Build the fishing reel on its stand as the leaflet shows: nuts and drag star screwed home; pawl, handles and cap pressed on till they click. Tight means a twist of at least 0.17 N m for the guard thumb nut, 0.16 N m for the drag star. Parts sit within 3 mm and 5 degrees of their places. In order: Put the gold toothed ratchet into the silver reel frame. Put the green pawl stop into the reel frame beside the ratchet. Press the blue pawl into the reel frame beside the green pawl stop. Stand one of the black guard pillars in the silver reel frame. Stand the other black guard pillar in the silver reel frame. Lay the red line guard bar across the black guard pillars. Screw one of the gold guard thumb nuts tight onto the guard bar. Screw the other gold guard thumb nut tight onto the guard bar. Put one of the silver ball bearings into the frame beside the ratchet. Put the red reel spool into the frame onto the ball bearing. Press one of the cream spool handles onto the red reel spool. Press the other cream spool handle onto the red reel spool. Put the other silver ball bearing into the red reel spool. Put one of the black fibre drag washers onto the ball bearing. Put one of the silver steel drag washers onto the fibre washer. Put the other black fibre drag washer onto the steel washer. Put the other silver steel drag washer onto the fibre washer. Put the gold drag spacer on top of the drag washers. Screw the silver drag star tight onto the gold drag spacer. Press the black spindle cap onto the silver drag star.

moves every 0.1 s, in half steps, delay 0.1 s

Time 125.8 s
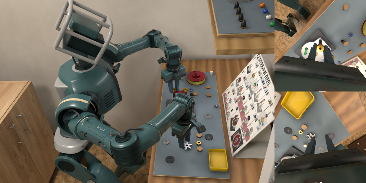C537 R522722450500600500439500421033e473659394 L520720536500600500591500542023e502681607

hold
hold
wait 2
L500500500500452500500
L500500500500404500500
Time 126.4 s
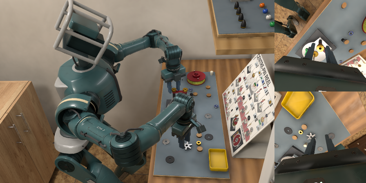C537 R522722450500600500439500421033e473659394 L520720536500600500590500543035e502681607

L500500500500386500500e500492500
L500500500500386500500
L500500500500386500500
L500500500500386500500
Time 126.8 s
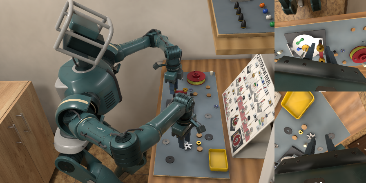C537 R522722450500600500439500421033e473660394 L520720536500600500536500593035e502681608

L500500500501386502500
L500500500501386502500e500492500
L500500500500384500500
L500500500500384500500
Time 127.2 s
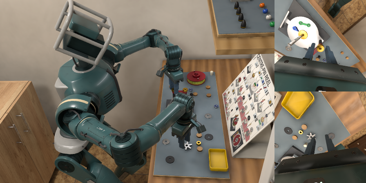C537 R522722450500600500439500421033e473659394 L520720536500600500443500582035e502680608

L500500500501386502500
L500500500501386502500
L500500500500384500500
L500500500502384499500e501492498
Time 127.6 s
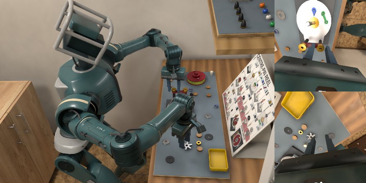C537 R522722450500600500439500421033e473659394 L520720536500600500400500508035e502680608

L500500500501386502500
L500500500501386502500
L500500500500386500500
L500500500500386500500e500490500
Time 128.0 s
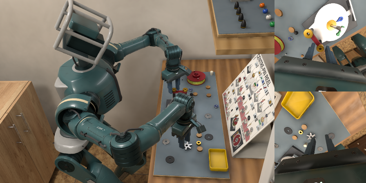C537 R522722450500600500439500421033e473659394 L520720536500600500430500428035e502679608

L500500500500386500500
L500498500500394500480
L500500500500432500500
L500500500500474500500
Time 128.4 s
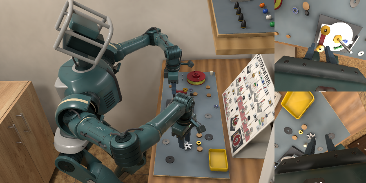C537 R522722450500600500439500421033e473659394 L520720536500600500503500400035e502678608

L500500500500494500500
hold
hold
hold
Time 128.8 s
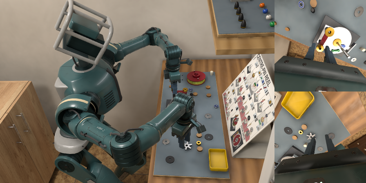C537 R522722450500600500439500421033e473659394 L520720536500600500509500400028e502678608

hold
hold
L500500500500544500500
L500500500500588500500
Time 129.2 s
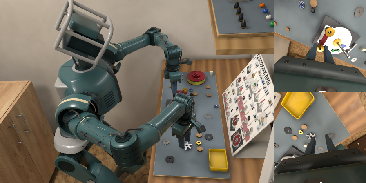C537 R522722450500600500439500421033e473659394 L520720536500600500505500400023e502678608

L500500500500602500500
L500500500500602500500e501498498
L500500500500604500500
L500500500498602501500
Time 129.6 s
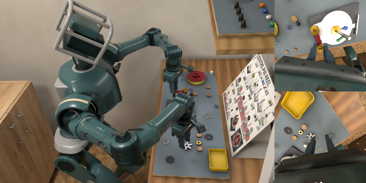C537 R522722450500600500439500421033e473659394 L520720536500600500427500432023e502679608

L500500500498602501500
L500500500500604500500e501500498
L500500500500602500500
L500500500500602500500
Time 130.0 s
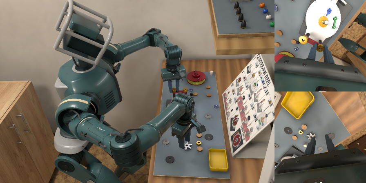C537 R522722450500600500439500421033e473659394 L520720536500600500400500504023e502679608

L500500500500602500500
L500500500500598500500e500498500
Re502504499 L500500500498578501500
L502500499498554501500
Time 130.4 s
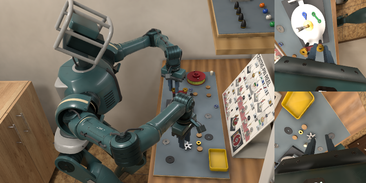C537 R522722450500600500439500421033e473659394 L520720536500600500426500568023e502680608

L502500499500542500500
L502500499499540498500
L502500499499540498500
L502500499499540498500
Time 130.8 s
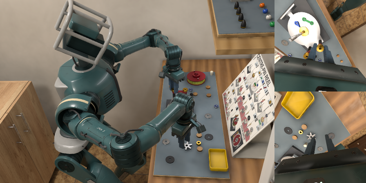C537 R522722450500600500439500421033e473660394 L520720536500600500448500585023e502680608

L502500499499540498500
L502500499499542498500
L502500499499542498500
L502500499498542499500e497494505
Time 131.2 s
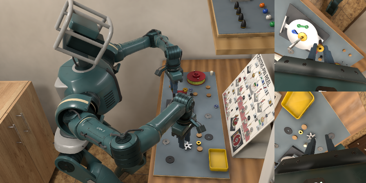C537 R522722450500600500439500421033e473660394 L520720536500600500477500597023e502681607

L502500499498542501500
L502500499500540500500
L502500499499530498500
L502500499499520498500
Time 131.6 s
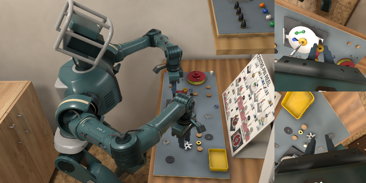C537 R522722450500600500439500421033e473660394 L520720536500600500507500600023e502680608

L500500500500498500500
hold
hold
hold
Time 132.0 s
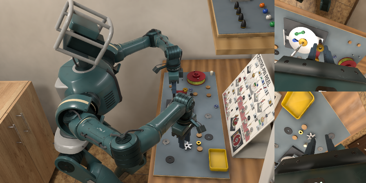C537 R522722450500600500439500421033e473660394 L520720536500600500507500600023e502680608

hold
L500500500500510500500
L500500500500520500515
L500500500500520500511
L500500500500512500500
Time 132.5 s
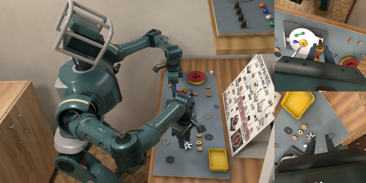C537 R522722450500600500439500421033e473660394 L520720536500600500515500599030e502680608

hold
hold
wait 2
L502478499
Re500500500 L510458497500496500500e505466494
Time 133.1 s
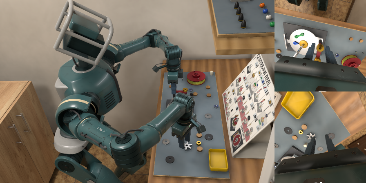C537 R522722450500600500439500421033e473660394 L520719536500600500519500598034e502680607

L533462490500470500500e510458483
L558476485500442500500e515468473
L578494481500426500500
L588504480500420500500
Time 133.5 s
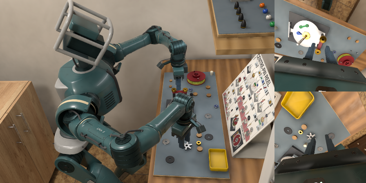C537 R522722450500600500439500421033e473660394 L530712533500600500489500599034e505673602

L590512480500418500500
L590512480500418500500
L590512480500418500500
L589514478500418500500e523494435
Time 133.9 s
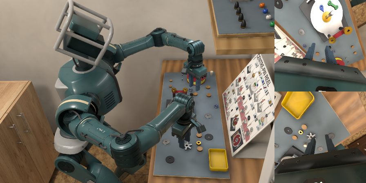C537 R522722450500600500439500421033e473660394 L550714529499600500432499574034e511674590

L586520479502416499500
L574526482501422498500
L557550488501444498500
L541568492499470498500
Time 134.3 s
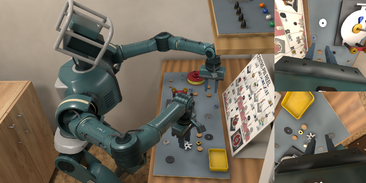C537 R522722450500600500439500421033e473660394 L567719524499600500403499523034e514675576

L522568496499488498500
L508552498
L502528499
hold
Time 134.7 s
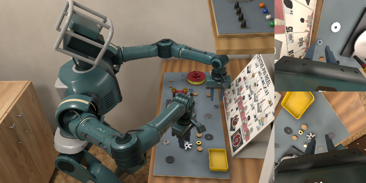C537 R522722450500600500439500421033e473660394 L571732524500600500401500514034e515680574

hold
hold
hold
L501516502
L501534502
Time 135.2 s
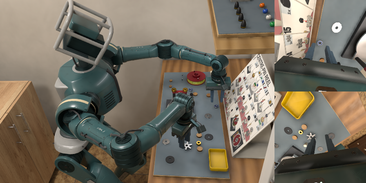C537 R522722450500600500439500421033e473660394 L571732523500600500401500515034e515681574

L501540502
L500534500
L500520500
L500510500500500500479e500500500
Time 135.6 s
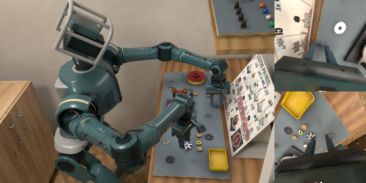C537 R522722450500600500439500421033e473660394 L571740524500600500401500515034e514685574

L500504500e499494502
hold
hold
hold
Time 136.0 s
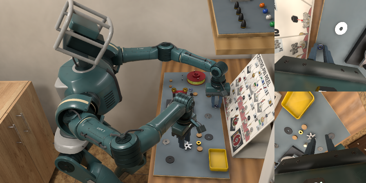C537 R522722450500600500439500421033e473660394 L571741524500600500401500515021e514684574

hold
hold
L500484500500502500490
L498468501
L493458498
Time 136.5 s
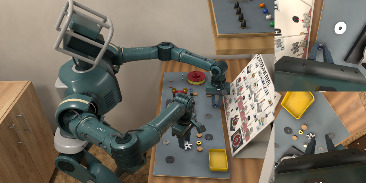C537 R522722450500600500439500421033e473660394 L571739524500600500401500516020e514683574

L484454496
L459452495
L435448492
L424446491
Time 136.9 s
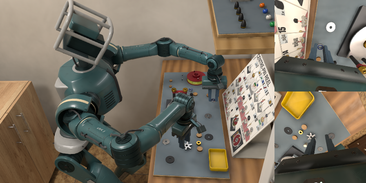C537 R522722450500600500439500421033e473660394 L565728523501600500401501515020e514679578

L422446490e491472534
L422446490
L420446490
L420446490
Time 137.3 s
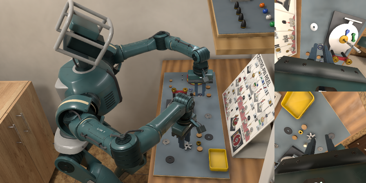C537 R522722450500600500439500421033e473661394 L547716521501600500401501515020e512674587

L422446490
L422446490e491454511
L428454490e490450509
L448482492
